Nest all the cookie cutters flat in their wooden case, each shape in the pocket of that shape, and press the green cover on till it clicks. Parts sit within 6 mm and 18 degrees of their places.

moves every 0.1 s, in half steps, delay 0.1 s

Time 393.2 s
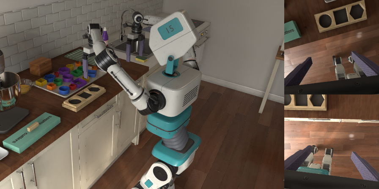C530 R500683676500600500557500582128e574629689 L444689620500600500557500582128e468635550

hold
L501500492
L502500480
L503500462
L506500445
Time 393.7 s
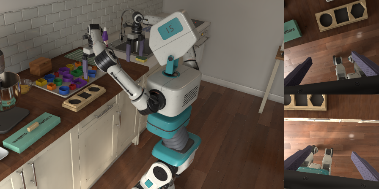C530 R500683677500600500557500582128e574629689 L444689617500600500557500582128e468635547

L508500429
L509500415
L509500407e497528412
L511500405
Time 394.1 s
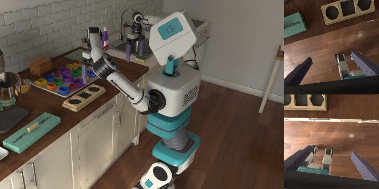C530 R501683676500600500557500582128e574629689 L446689600499600500557500582128e468636532

L511500405
L511500407e504544423
L511500407e500552428
L509500407
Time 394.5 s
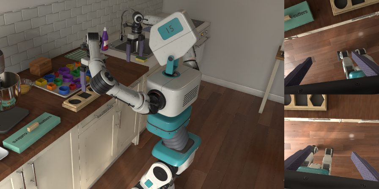C530 R501683676500600500557500582128e574629689 L448689580499600501557500582128e468645513

L508498417
L507498433
L506500453e516516471
L502500472e517502483
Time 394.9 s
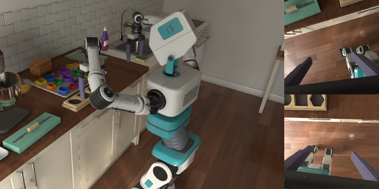C530 R500683676500600500557500582128e574629689 L450689563499600501557500582128e470656500

L501498486e509498493
Le502498500
L500500500
hold
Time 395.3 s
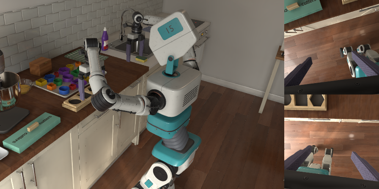C530 R500683676500600500557500582128e574629689 L450689560500600500557500582128e472656498

hold
R500494500e500494500 L500494500e500492500
R500482500e500482500 L500482500e502480500
R500472500e500470500 L500472500e500470500
R500472500e500470500 L502472500e500472500
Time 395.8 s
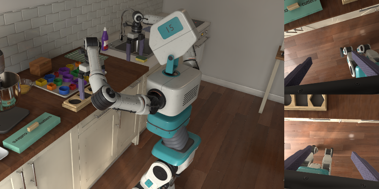C530 R500681676500600500557500582128e573627689 L450687560500600500557500582128e472654498

R500484500e500482500 L500484500e500484500
hold
hold
hold
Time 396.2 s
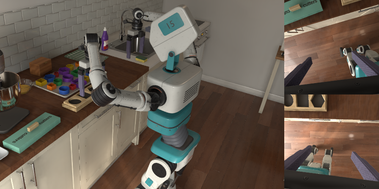C530 R500677676500600500557500582128e574623689 L450683560500600500557500582128e472650498

hold
B500500499
B500500491
B500500479
B500500466
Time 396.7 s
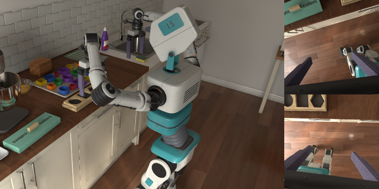C530 R501677677500600500558500581128e575623689 L449683561500600500558500581128e471650499

R502500502 B500500454
R502500502 L500500502 B500500444
L500500504 B500500436
B500500430
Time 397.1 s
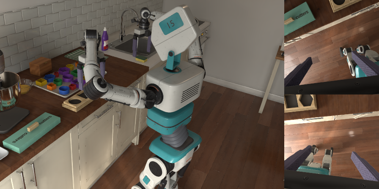C530 R514677685500600500568500573128e588623687 L447683577500600500568500573128e460650512

B500500426
R502500500 B500500425
B500500427
B500500431
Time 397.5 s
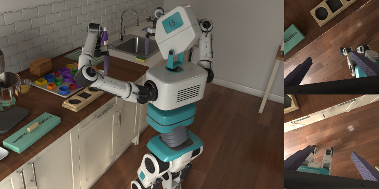C530 R536677694500600500583500556128e609623680 L447683605500600500583500556128e446650538

B500500436
B500500444
B500500455
R498500500 L500500498 B500500466
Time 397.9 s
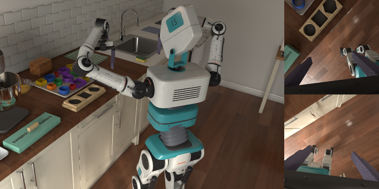C530 R558677698499600500592500539128e627623670 L453683628500600500592500539128e438650562

B500500479
L498500498 B501500491
R498500498 L498500498 B506500499
B516500501
